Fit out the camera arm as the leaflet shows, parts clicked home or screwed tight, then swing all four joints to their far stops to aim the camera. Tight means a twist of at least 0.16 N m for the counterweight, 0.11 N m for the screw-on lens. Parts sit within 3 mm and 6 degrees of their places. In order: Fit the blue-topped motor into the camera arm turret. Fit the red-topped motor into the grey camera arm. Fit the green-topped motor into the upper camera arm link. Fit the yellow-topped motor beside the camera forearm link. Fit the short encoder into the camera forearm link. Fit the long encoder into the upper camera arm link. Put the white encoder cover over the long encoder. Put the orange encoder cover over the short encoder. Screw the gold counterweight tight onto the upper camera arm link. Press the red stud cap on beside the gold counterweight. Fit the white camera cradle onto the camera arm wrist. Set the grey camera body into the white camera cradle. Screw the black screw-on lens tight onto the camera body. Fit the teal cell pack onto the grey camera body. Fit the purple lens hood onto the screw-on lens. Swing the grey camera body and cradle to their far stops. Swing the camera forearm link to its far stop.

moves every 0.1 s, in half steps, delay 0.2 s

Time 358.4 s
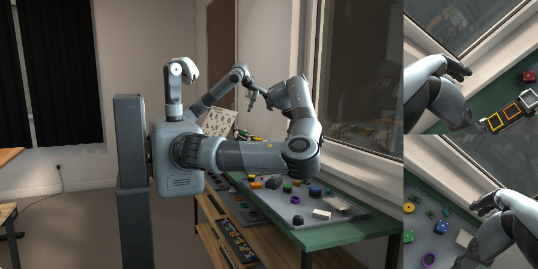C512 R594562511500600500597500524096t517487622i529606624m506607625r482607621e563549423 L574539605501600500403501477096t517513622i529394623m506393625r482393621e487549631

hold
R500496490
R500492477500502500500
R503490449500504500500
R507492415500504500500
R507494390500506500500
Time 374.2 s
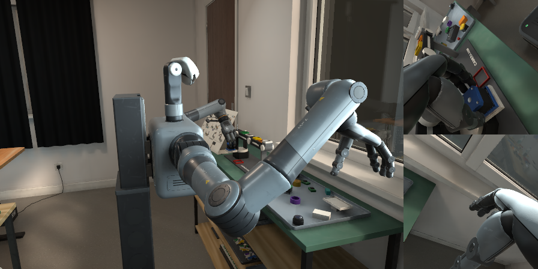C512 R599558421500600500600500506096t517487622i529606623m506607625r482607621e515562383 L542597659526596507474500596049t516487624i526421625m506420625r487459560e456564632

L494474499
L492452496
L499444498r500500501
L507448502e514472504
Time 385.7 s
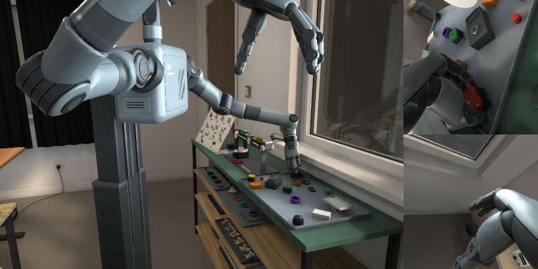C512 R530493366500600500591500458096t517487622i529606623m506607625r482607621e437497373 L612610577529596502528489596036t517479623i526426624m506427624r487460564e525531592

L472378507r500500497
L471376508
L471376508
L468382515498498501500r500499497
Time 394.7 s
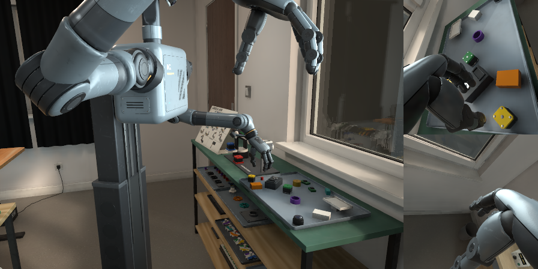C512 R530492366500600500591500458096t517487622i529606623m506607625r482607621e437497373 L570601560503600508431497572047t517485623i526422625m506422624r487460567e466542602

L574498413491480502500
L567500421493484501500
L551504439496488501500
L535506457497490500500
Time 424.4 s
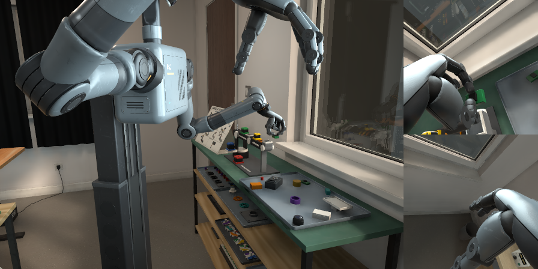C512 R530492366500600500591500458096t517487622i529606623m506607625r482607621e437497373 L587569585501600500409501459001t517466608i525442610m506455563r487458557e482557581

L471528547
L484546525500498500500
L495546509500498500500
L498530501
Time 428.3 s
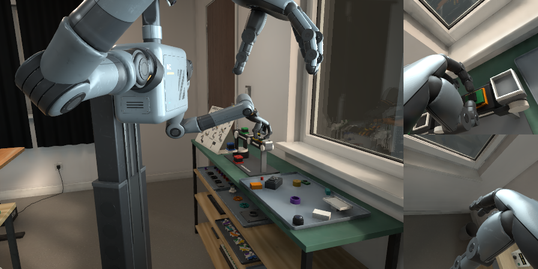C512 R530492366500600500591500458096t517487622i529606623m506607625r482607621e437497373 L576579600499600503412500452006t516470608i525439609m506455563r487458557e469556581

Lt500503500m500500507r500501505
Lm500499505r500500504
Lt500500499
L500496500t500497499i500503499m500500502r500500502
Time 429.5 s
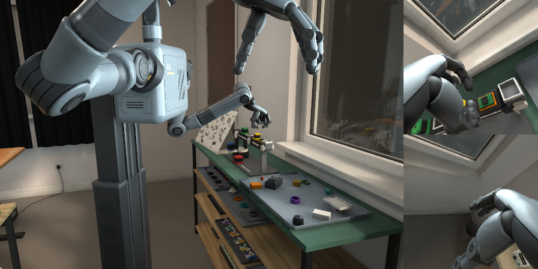C512 R530492366500600500591500458096t517487622i529606623m506607625r482607621e437497373 L573564596499600503409500458007t518471606i525438608m506456574r487460566e470555584

L459562417506554501500e421480497
L460566414504556499500
L472562423502552499500
L489556435502546499500
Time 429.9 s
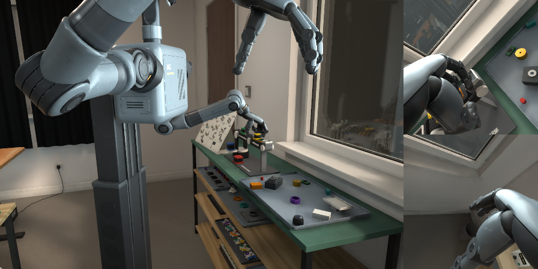C512 R530492366500600500591500458096t517487622i529606623m506607625r482607621e437497373 L565574581501600508400501492009t517472608i526435609m506456575r487460567e456552584

L523552451502542499500
L558548464502540499500
L588546476503538498500
L605546480503538498500
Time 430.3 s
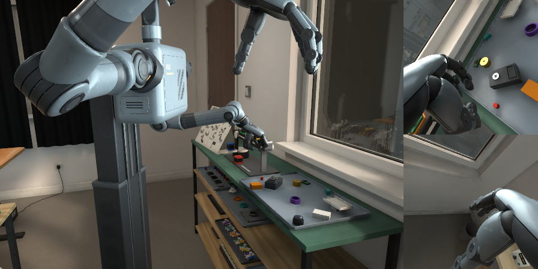C512 R529492366500600500591500458096t517487622i529606623m506607625r482607621e437497373 L565586568504599509403502526009t517472608i526435609m506456575r487460567e451549586

L610546481500538497500
L612544480500538497500
L610544481502538496500
L612542483502536496500e621490491
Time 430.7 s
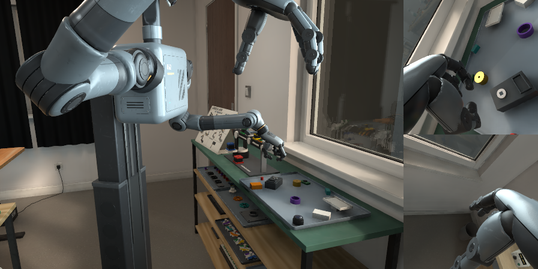C512 R530492366500600500591500458096t517487622i529606623m506607625r482607621e437497373 L587596563508599509415502552009t517472608i526435609m506456575r487460567e473550593

L606540485502534496500e613488479
L593536485501532494500
L570530488499522496500
L544522491500512497500
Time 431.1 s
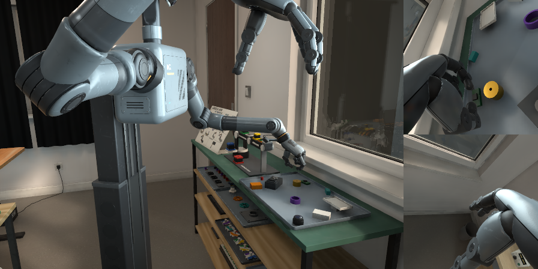C512 R530492366500600500591500458096t517487622i529606623m506607625r482607621e437497373 L610605559513599508432503573009t517472608i526435609m506456575r487460567e499548592

L519510495
L506502498
hold
hold
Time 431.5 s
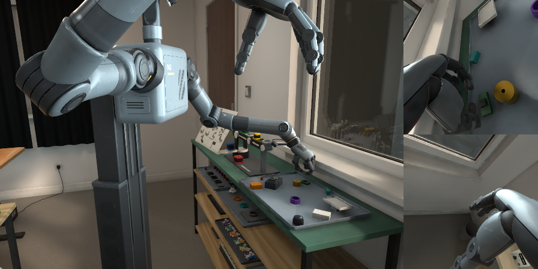C512 R530493366500600500591500458096t517487622i529606623m506607625r482607621e437497373 L618609557515599507438503578009t517472608i526435609m506456575r487460567e511546588

L505522503
L511544507
L511552507
L508544504
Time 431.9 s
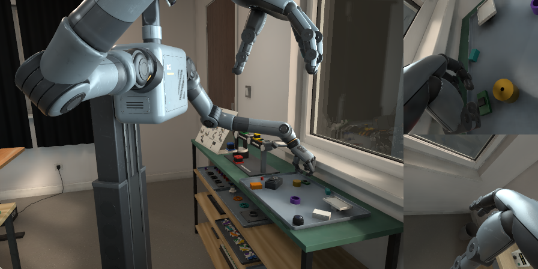C512 R530492366500600500591500458096t517487622i529606623m506607625r482607621e437497373 L619612558515599507438504578009t517472608i526435609m506456575r487460567e512546587

L504526502
L500510500
hold
Lt501501500
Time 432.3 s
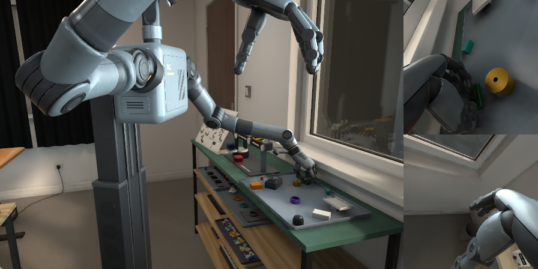C512 R530492366500600500591500458096t517487622i529606623m506607625r482607621e437497373 L621619558515599507438504578009t517471607i526436609m506456575r487460567e515546583

L498506501t501497500i500502500
L497504500t501495500i500505500
L497502500t500496501
Li500504501
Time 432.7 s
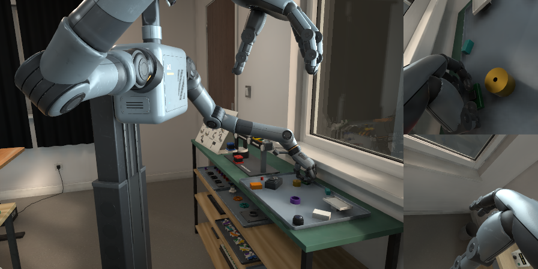C512 R530492366500600500591500458096t517487622i529606623m506607625r482607621e437497373 L621619558515599507438504578008t517471607i526436608m506456575r487460567e516546583

Lt500499500i500504500
Lt500499500i500499500
Lt500498500i500499500
L498500501t500501500i500501500
Lt501498499i500505499m500500498r500500499
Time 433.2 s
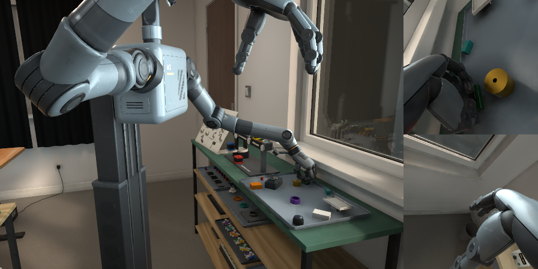C512 R529492366500600500591500458096t517487622i529606623m506607625r482607621e437497373 L620619558515599507438504578002t517467607i525441608m506456575r487460567e515546583

L500498500m500500497r500500497
hold
L500494500t500496498m500500497r500500497
L498490501i499504498m500500497r500500497
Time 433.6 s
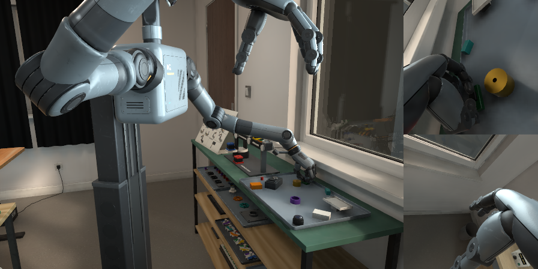C512 R530492366500600500591500458096t517487622i529606623m506607625r482607621e437497373 L620619558515599507438504578001t518467607i525442609m506456573r487460565e515546583

L497486500t500495498i499505498m500500497r500500497
L497482500t501494498i500506497m500500497r500500497
L499478498
L497480500t501492497i499507496m500500497r500499498
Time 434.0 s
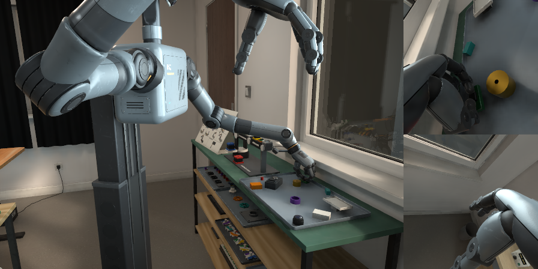C512 R530492366500600500591500458096t517487622i529606623m506607625r482607621e437497373 L620616558515599507438504578001t517467607i525442609m506456569r487460561e514546584

L497488500
Li499508496m500500497r500499498
hold
hold
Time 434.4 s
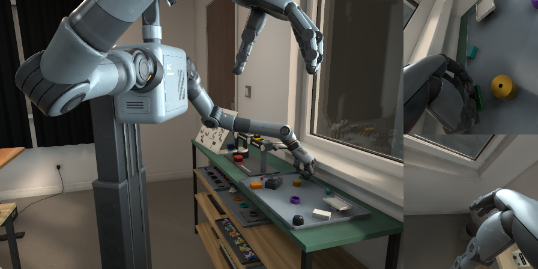C512 R530492366500600500591500458096t517487622i529606623m506607625r482607621e437497373 L619613558515599507438504578001t517467608i525443609m506456566r487459559e513546586

L499492493m500499498r500499498
L496486483
L490490462
L488498440
L486502419
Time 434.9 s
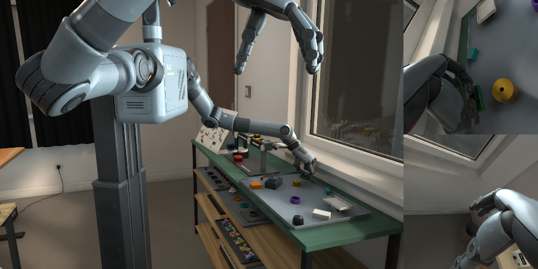C512 R530492366500600500591500458096t517487622i529606623m506607625r482607621e437497373 L619612556515599507438504578001t517467608i525443609m506455564r486458557e513546586

L485502407
L485502417
L490504439
L494514467
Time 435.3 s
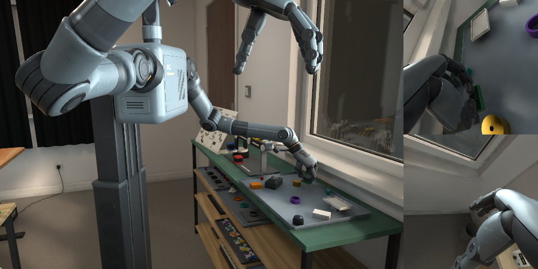C512 R530492366500600500591500458096t517487622i529606623m506607625r482607621e437497373 L616612540515599507438503578001t517467608i525443609m506455563r486457556e511550581

L497522487
L499518498
hold
L498502501
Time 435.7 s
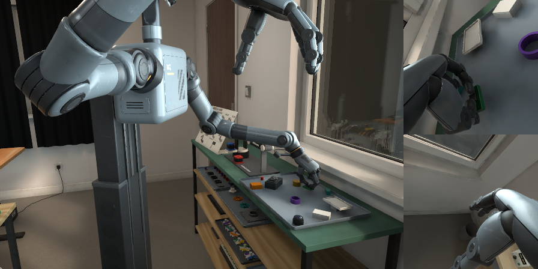C512 R530492366500600500591500458096t517487622i529606623m506607625r482607621e437497373 L614615532515599508438503578001t517467608i525443609m506455563r486457556e511552576

hold
hold
L500506500
L500514500
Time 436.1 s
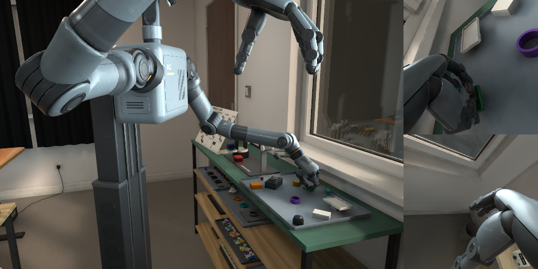C512 R530492366500600500591500458096t517487622i529606623m506607625r482607621e437497373 L614616532515599507438503578001t517467608i525443609m506455563r486457556e511552576

L500516500
L500514500
L500508500
hold
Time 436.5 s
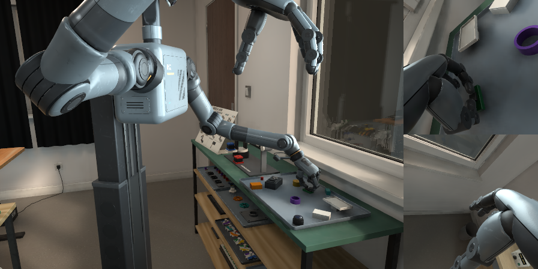C512 R530492366500600500591500458096t517487622i529606623m506607625r482607621e437497373 L614618532515599507438503578001t517467608i525443609m506455563r486457556e511552576

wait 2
L500500500t501496498i500504498
L500498500t500499500i500501500
Lt500501500i500499500
Lt500502500i500498500
Lt500503500i500497500
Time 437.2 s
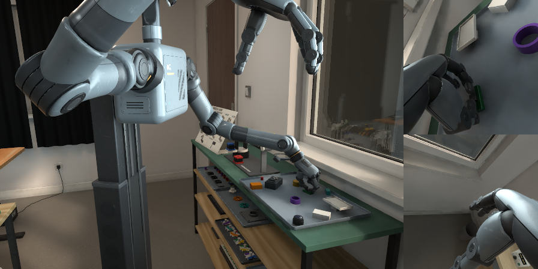C512 R530492366500600500591500458096t517487622i529606623m506607625r482607621e437497373 L614619532515599507438503578001t517467608i525443609m506455563r486457556e511552575

Lt500505500i501494500m500501503r500501502
Lt500510501i501490500m500501507r500501505
Lt500507501m500501508r500501505
Lt500504500m500501507r500501505
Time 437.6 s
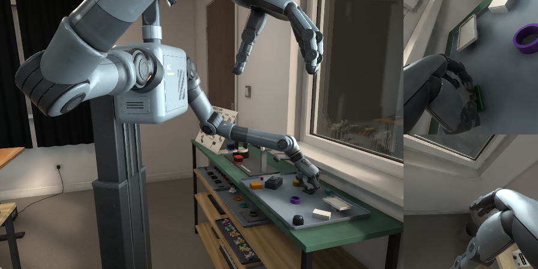C512 R530492366500600500591500458096t517487622i529606623m506607625r482607621e437497373 L614618532515599507438503578007t517471608i525438609m506456565r487458557e511552575

Lm500500505r500501505
Lr500501505
Lm500499502
L500496500t500497500i499503500
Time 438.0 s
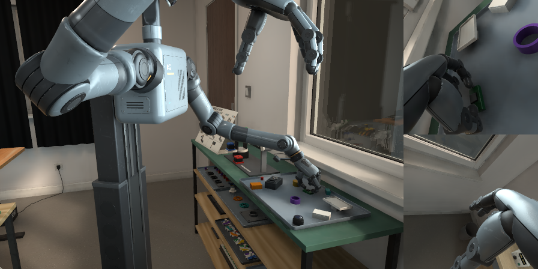C512 R530492366500600500591500458096t517487622i529606623m506607625r482607621e437497373 L614618532515599507438503578016t517476608i526431609m506457573r487459564e511552575

L498478497t500495500i499505500m500500501
L495460497500496500500i499505500
L496458495500488500500i499505500
L496468495500478500500
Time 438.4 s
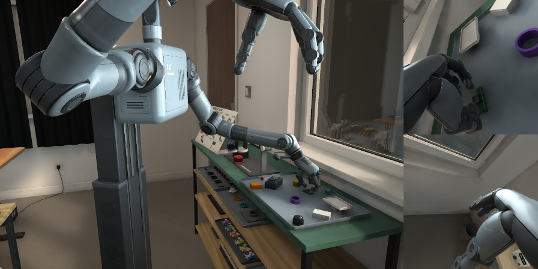C512 R530492366500600500591500458096t517487622i529606623m506607625r482607621e437497373 L614615531515599507438504578011t517473608i526435609m506456575r487460566e511552576

L499482496499464498500t500499500
L502492499500450497500t500498500
L503496498502444499500t500498500
L502496499502442499500t501499498i500503498m500500499
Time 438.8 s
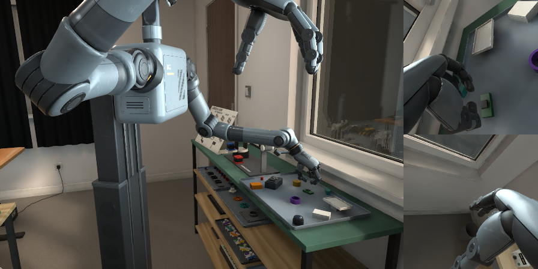C512 R530492366500600500591500458096t517487622i529606623m506607625r482607621e437497373 L614610531513599510423504563007t517471608i525438609m506456575r487460566e507555574

L502498499503440498500t500500499i500500499m500499500
L502498499504440499500t500499500m500499500e499506454
L503496498504440499500i500499501m500500501e517496479
L503496500503440498500e526492487
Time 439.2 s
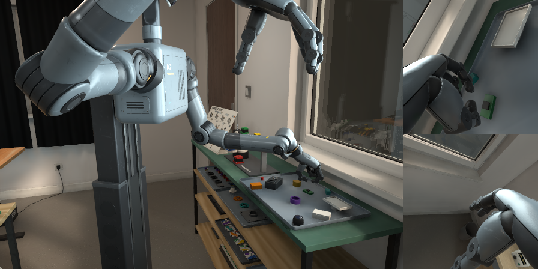C512 R530492366500600500591500458096t517487622i529606623m506607625r482607621e437497373 L614609531508598515403504525005t518469607i525440608m506456575r487460566e502560561

L503498500502442499500m500501500e532490482
L503498500503442500500e541486480
L504496499503440500500e547484478
L504496499502442499500e547480475
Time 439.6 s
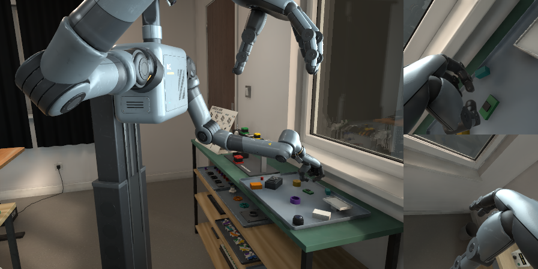C512 R530492366500600500591500458096t517487622i529606623m506607625r482607621e437497373 L614608531501598519402504481004t517468608i525439609m506456575r487460566e507558557

L503496500500448500500e544478478
L501498502501458502500
L497504502501472502500e523488487
L492508499500486500500
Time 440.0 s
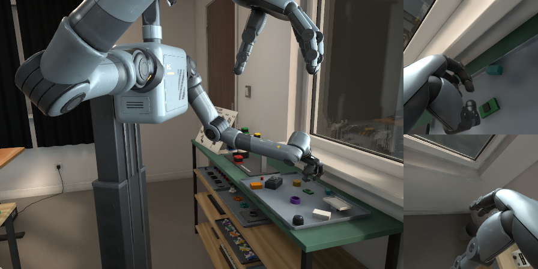C512 R530492366500600500591500458096t517487622i529606623m506607625r482607621e437497373 L614607531493598519418505444004t517468608i525439609m506456575r487460566e516554552

L493506501
L497504500
hold
hold
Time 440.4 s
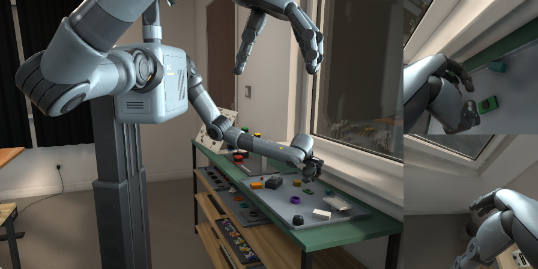C512 R530492366500600500591500458096t517487622i529606623m506607625r482607621e437497373 L613609531491598518423505436004t517468608i525439609m506456575r487460566e519553550

hold
hold
L497506502492500496500
L491516505487502493500
L489532509488502494500
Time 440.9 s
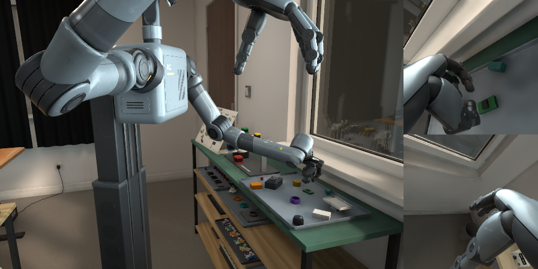C512 R530492366500600500591500458096t517487622i529606623m506607625r482607621e437497373 L613609531491598518423505436004t517468608i525439609m506456575r487460566e519553550

L492542506491500495500
L497544505
L498540501
L500522500
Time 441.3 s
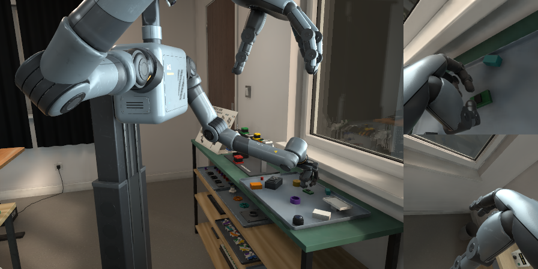C512 R529492367500600500591500458096t517487622i529606623m506607625r482607621e437497373 L612616532495599510423503436004t517468608i525439609m506456575r487460566e514555553

hold
Li500499501
hold
hold
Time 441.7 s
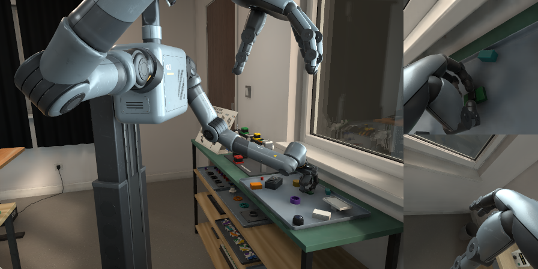C512 R529492366500600500591500458096t517487622i529606623m506607625r482607621e437497373 L612619532496599510423503436004t517469608i525439608m506456575r487460566e515555552

L497500502t500499499
L498496504
L500496503
Li500499501
Li500500501
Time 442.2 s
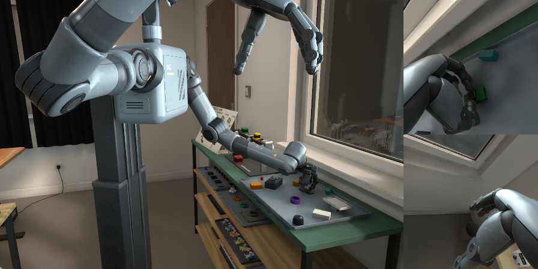C512 R530493366500600500591500458096t517487622i529606623m506607625r482607621e437497373 L612619532496599510423503436004t517468607i525439609m506456575r487460566e514555553

Li500501500
Lt500498500i500504499
Lt500496500i499506499
hold
Lt500500501
Lt501499499i500502498m500500499
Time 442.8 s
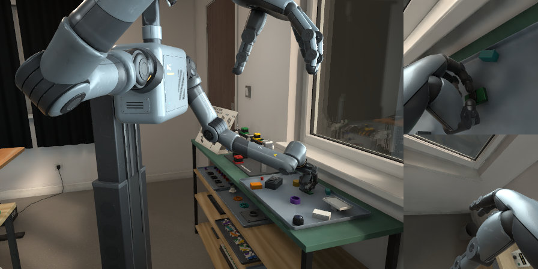C512 R530492366500600500591500458096t517487622i529606623m506607625r482607621e437497373 L612619532496599510423503436001t517467607i525442609m506456575r487460566e514555553

Lt501495497i500505496m500500497r500500497
Lt501493496i499507495
Lm500500497r500500497
Lt501492497m500500497r500500497
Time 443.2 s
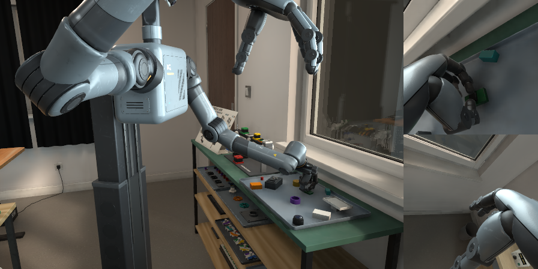C512 R530492366500600500591500458096t517487622i529606623m506607625r482607621e437497373 L612619532496599510423503436001t517467608i525442609m506456574r487460566e514555553

Li499507497m500500497r500500497
Lm500500497
L500496500m500500497r500500497e503498507
L500490500
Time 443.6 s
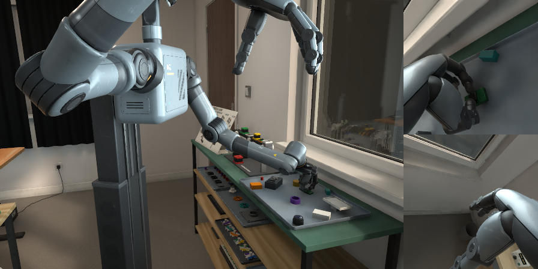C512 R530492366500600500591500458096t517487622i529606623m506607625r482607621e437497373 L612619532496599510423503436001t517467607i525442609m506456570r487460561e514555553

L500482500m500500497r500499497
L500478500
L502478499
L500480497m500499498r500499499
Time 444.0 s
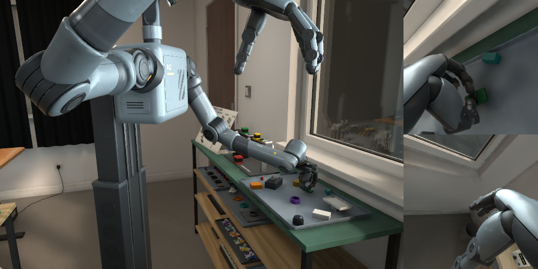C512 R530492366500600500591500458096t517487622i529606623m506607625r482607621e437497373 L612616532496599510423503436001t517467608i525442609m506456566r487459558e514555554

L502488499
L500496500
hold
hold
